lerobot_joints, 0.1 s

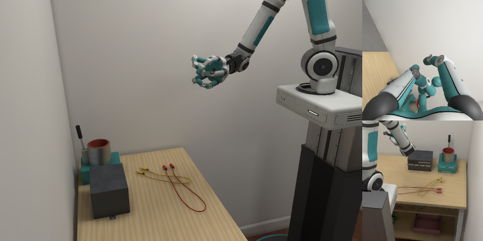R joints 26 8 145 118 72 -68, 553 -10 533, 86 50 -7, 51 -86 4, 38, tips 0 28 100, 15 -5 146, 16 22 108, -16 21 108, -15 -5 146. Torso joints 881. Base. Camera 906 969 773, -26 -89 -37, -96 29 -1
{"j1.pos": 26.5, "j2.pos": 8.0, "j3.pos": 144.6, "j4.pos": 118.4, "j5.pos": 71.7, "j6.pos": -68.5, "grip.pos": 24, "thumb_x.pos": 0.0, "thumb_y.pos": 28.0, "thumb_z.pos": 100.0, "index_x.pos": 15.3, "index_y.pos": -4.8, "index_z.pos": 146.3, "middle_x.pos": 16.1, "middle_y.pos": 21.6, "middle_z.pos": 108.4, "ring_x.pos": -16.0, "ring_y.pos": 21.4, "ring_z.pos": 108.3, "little_x.pos": -15.4, "little_y.pos": -4.7, "little_z.pos": 146.1, "t1.pos": 880.9, "forward.pos": 0.0, "left.pos": 0.0, "turn_left.pos": 0.0}

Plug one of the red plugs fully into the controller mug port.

{"j1.pos": 28.3, "j2.pos": 9.6, "j3.pos": 142.6, "j4.pos": 114.5, "j5.pos": 71.3, "j6.pos": -69.1, "grip.pos": 24, "thumb_x.pos": 0.0, "thumb_y.pos": 27.9, "thumb_z.pos": 100.4, "index_x.pos": 14.8, "index_y.pos": -4.4, "index_z.pos": 146.0, "middle_x.pos": 16.0, "middle_y.pos": 21.9, "middle_z.pos": 108.8, "ring_x.pos": -16.0, "ring_y.pos": 21.6, "ring_z.pos": 108.8, "little_x.pos": -15.8, "little_y.pos": -4.7, "little_z.pos": 146.2, "t1.pos": 880.9, "forward.pos": 0.0, "left.pos": 0.0, "turn_left.pos": 0.0}
